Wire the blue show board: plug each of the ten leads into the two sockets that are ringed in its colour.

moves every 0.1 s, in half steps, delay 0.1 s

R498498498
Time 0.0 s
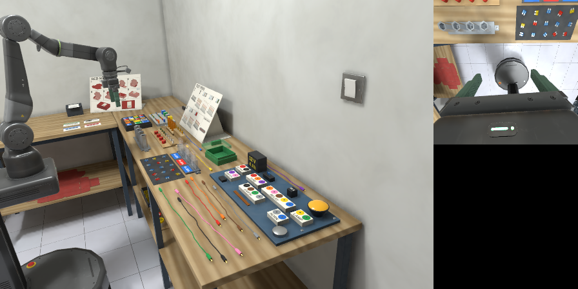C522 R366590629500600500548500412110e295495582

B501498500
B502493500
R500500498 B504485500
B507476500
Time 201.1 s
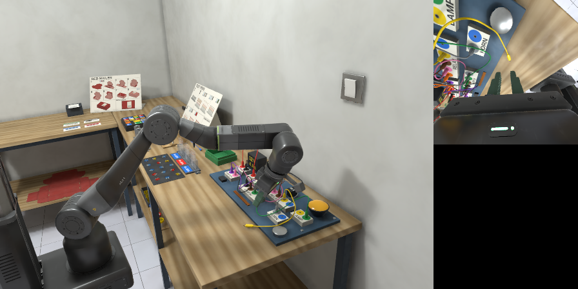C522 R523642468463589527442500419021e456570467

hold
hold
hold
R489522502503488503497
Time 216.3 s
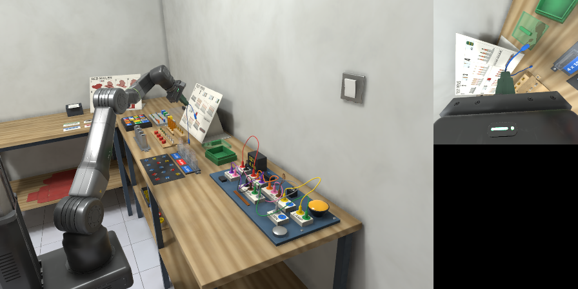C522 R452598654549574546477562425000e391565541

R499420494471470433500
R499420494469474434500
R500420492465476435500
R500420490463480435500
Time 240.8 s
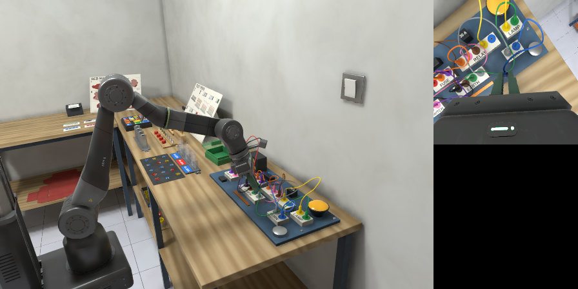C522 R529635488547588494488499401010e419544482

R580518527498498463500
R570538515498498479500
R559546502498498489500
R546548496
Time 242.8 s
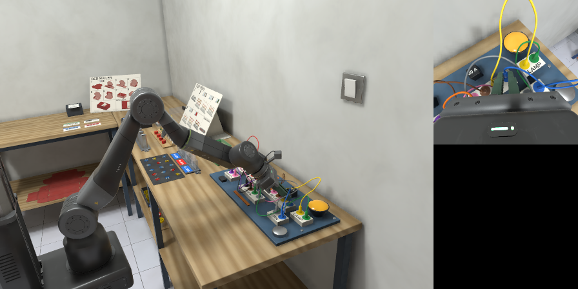C522 R554651492567574493490500401010e439557486

R502508498
R500510498
R498510500
R498516500
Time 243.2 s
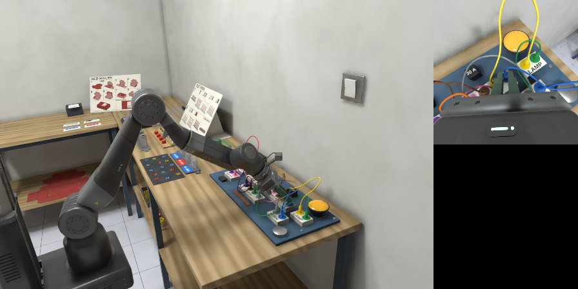C522 R555653491567574493490500401010e441558486

R498522502
R498526502
R498532502
R498526500
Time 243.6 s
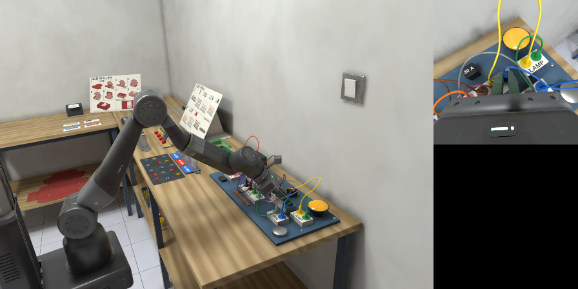C522 R555655492568573493490500401010e442559486

R498524500
R498514500
R498506500
R498504500
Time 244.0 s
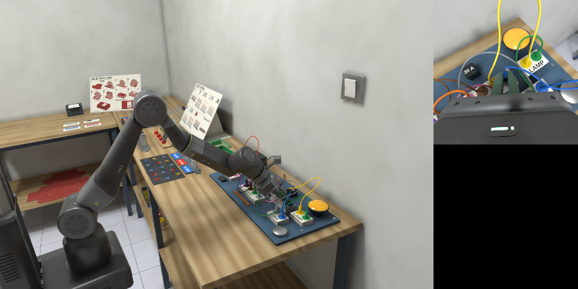C522 R555655492568573493490500400010e442559486

hold
hold
R498498500500500500500
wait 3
R498498500500500500510
hold
hold
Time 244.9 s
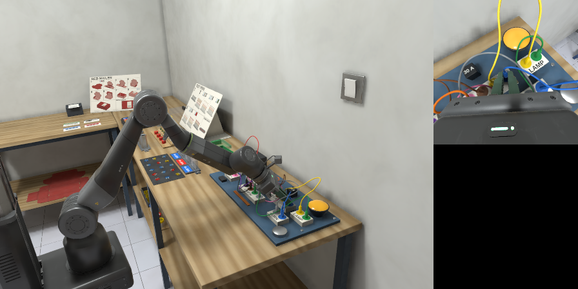C522 R555655492567574493490500400010e442559486

hold
hold
R481482502
R462460506500500502500
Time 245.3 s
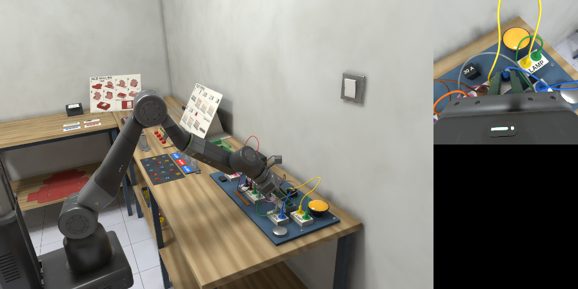C522 R555655491567574493490500400020e440558486

R437432507501500506500
R419414505501500513500
R410402499502496519500
R408400489501488525500
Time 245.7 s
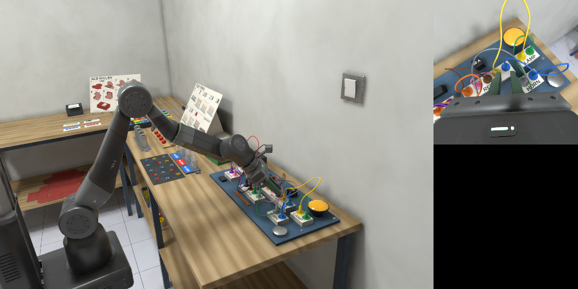C522 R541640492563577494490500400020e423546483

R412404473499478533500
R417408456498468536500
R424412443498462538500
R427418437496458538500
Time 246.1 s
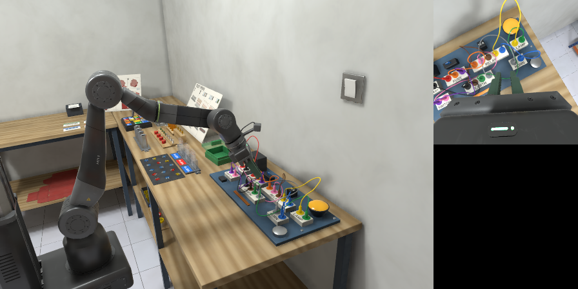C522 R523620485544590503508499400020e408539476

R437428442495460534500
R450440448492466529500
R462454459491474523500
R471466471494482517500
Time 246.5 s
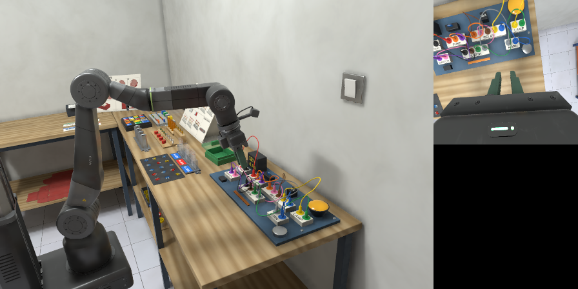C522 R511606474522597508535500406020e406538472

R481480482496490509500
hold
hold
hold
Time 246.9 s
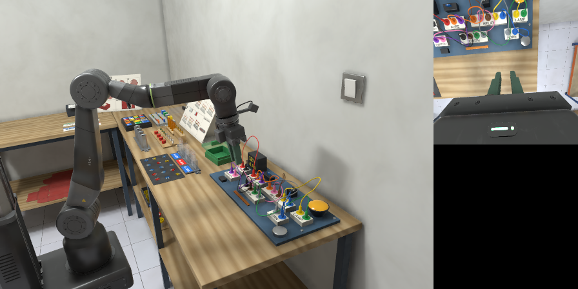C522 R508603471516599507541500409020e407538471

hold
hold
hold
hold
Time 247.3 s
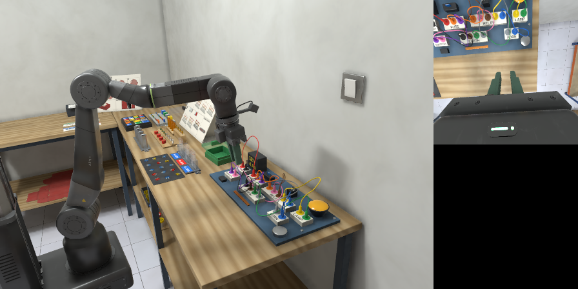C522 R508603471516599507541500409020e407538471

hold
hold
hold
hold
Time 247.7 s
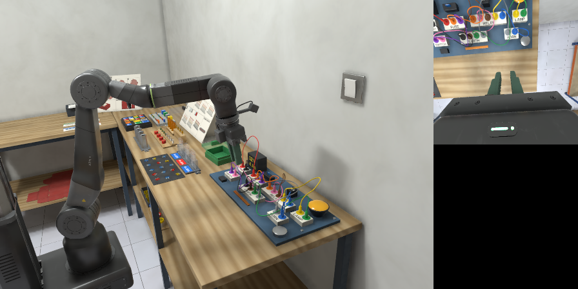C522 R508603471516599507541500409020e407538471

done
